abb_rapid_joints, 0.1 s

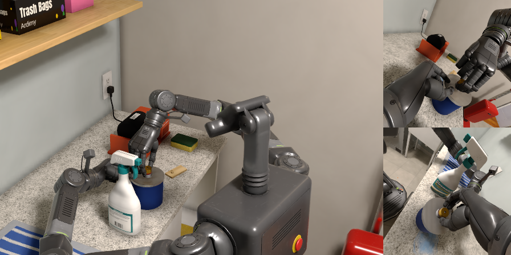R joints 100 36 -73 94 117 -78 -37, 455 -60 1011, 0 0 -100, -14 99 0, 30, tips 15 24 124, 24 69 125, 6 70 125, -10 40 66, -21 39 60. L joints 76 35 -67 88 131 -49 16, 485 -26 992, -59 -73 -35, -78 63 -1, 4, tips 17 -33 124, 16 -60 125, 7 -44 74, -10 -40 66, -22 -39 60. Torso joints 216. Base. Camera -387 833 1831, 53 -70 -48, -78 -62 5
T_ROB_R: MoveAbsJ [99.7,35.7,-73.5,94.1,116.5,-78.3,-37.4], vmax, fine, tool0;
T_ROB_R: g_MoveTo 30.2;
T_ROB_R: Set_thumb [15.0,24.1,124.2];
T_ROB_R: Set_index [23.5,69.1,124.9];
T_ROB_R: Set_middle [6.5,69.5,125.0];
T_ROB_R: Set_ring [-9.6,39.8,65.6];
T_ROB_R: Set_little [-21.4,39.1,59.5];
T_ROB_L: MoveAbsJ [75.9,34.9,-66.7,88.0,131.0,-49.1,15.7], vmax, fine, tool0;
T_ROB_L: g_MoveTo 4.2;
T_ROB_L: Set_thumb [17.0,-32.9,124.3];
T_ROB_L: Set_index [16.1,-60.2,125.2];
T_ROB_L: Set_middle [6.5,-44.0,74.3];
T_ROB_L: Set_ring [-9.7,-40.1,66.1];
T_ROB_L: Set_little [-21.5,-39.3,59.5];
Set_torso [216.4];
Set_base [0.0,0.0,0.0];

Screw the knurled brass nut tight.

T_ROB_R: MoveAbsJ [98.6,32.1,-71.7,88.3,120.4,-85.7,-49.4], vmax, fine, tool0;
T_ROB_R: Set_thumb [15.0,24.3,124.2];
T_ROB_R: Set_index [23.6,69.2,124.9];
T_ROB_R: Set_middle [6.5,69.7,125.1];
T_ROB_R: Set_ring [-9.6,39.8,65.8];
T_ROB_R: Set_little [-21.1,39.1,59.9];
T_ROB_L: MoveAbsJ [75.5,34.9,-67.2,88.0,130.5,-49.2,15.5], vmax, fine, tool0;
T_ROB_L: g_MoveTo 5.4;
T_ROB_L: Set_thumb [8.5,-31.9,124.3];
T_ROB_L: Set_index [15.1,-60.4,125.2];
T_ROB_L: Set_middle [6.5,-43.9,74.2];
T_ROB_L: Set_ring [-9.8,-40.4,66.1];
T_ROB_L: Set_little [-21.1,-39.5,59.7];
